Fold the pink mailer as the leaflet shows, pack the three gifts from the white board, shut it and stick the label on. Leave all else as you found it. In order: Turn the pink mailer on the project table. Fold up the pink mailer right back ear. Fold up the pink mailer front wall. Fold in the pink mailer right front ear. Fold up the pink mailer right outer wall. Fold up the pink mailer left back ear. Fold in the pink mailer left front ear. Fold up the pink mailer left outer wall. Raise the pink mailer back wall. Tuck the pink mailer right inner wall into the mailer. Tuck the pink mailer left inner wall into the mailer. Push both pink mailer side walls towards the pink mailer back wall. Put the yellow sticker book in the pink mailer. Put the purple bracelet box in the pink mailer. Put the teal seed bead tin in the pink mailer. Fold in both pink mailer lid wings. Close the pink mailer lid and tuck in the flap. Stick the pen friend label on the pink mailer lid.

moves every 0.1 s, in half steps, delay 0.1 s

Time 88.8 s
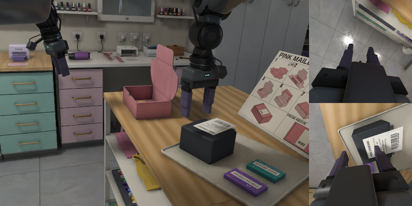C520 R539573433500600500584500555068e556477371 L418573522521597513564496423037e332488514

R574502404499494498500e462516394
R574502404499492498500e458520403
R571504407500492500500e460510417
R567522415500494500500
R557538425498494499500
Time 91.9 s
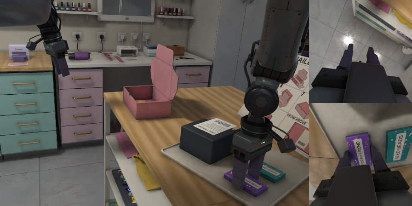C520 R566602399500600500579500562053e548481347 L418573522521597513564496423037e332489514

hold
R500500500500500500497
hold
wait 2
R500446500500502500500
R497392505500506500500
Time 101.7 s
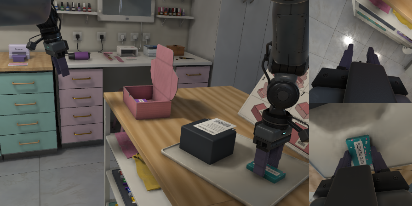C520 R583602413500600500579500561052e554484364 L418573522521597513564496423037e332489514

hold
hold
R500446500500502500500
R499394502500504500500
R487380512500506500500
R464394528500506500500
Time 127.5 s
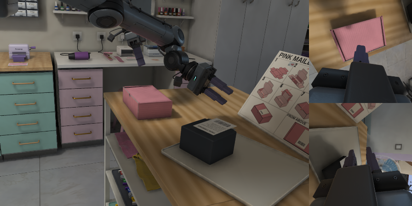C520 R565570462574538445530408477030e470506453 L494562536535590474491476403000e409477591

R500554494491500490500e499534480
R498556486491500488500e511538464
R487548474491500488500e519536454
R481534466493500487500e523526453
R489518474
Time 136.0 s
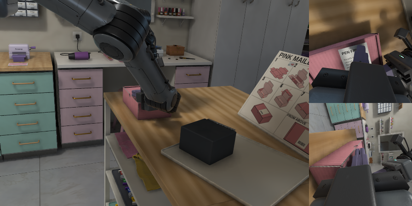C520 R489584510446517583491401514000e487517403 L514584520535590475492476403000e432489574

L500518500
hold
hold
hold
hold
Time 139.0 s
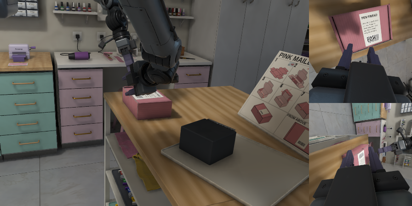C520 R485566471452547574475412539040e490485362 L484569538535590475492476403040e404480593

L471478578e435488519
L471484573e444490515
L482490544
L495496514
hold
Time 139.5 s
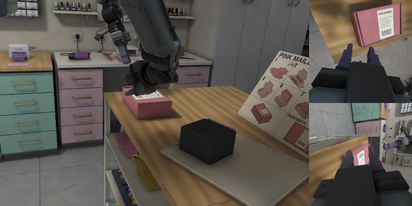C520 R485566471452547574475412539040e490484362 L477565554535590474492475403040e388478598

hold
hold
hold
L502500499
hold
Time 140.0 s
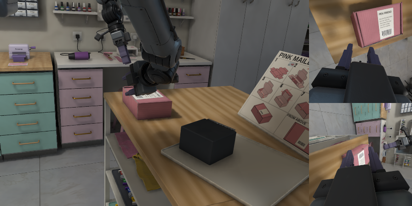C520 R485566471452547574475412539040e490485363 L478565554535590474492476403040e388478598

hold
hold
hold
hold
hold
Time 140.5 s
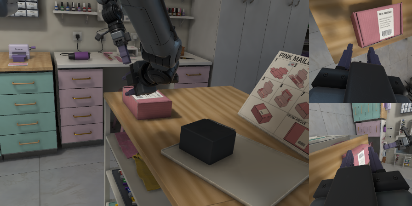C520 R485566471452547574475412539040e490485362 L478565554535590474492476403040e388478598

done
